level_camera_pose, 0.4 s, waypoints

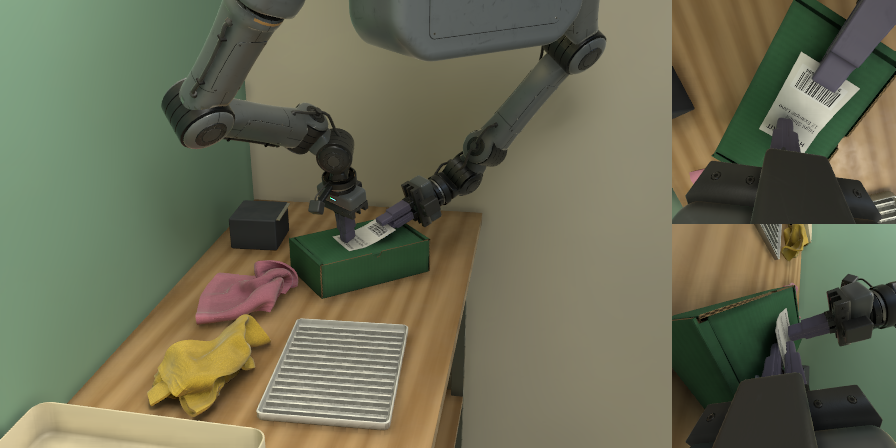R 81 681 1609, -84 34 -42, -30 -94 -16, 8. L 1 689 1577, 9 96 26, 72 12 -68, 0. Base. Camera 778, -1 39 92, 100 3 0
R520670652416534458470406484008 L500672644509596526572512432000 B500500500

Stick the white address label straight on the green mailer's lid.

R523670653416534458470406485012 L500673644
